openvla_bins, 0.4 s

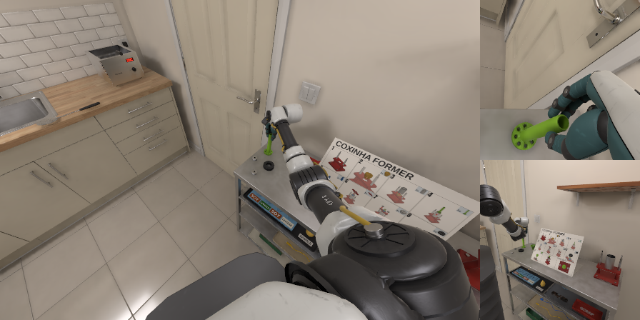R 158 -123 888, 0 67 74, -30 -71 64, 15, tips 15 28 124, 24 58 125, 6 59 125, -10 40 66, -21 39 60. Base. Head -27 48. Camera 698, 0 -67 -75

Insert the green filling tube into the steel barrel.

128 125 124 128 128 128 0 128 133 126 128 125 127 127 124 127 128 128 124 128 128 125 128 128 128 128 128
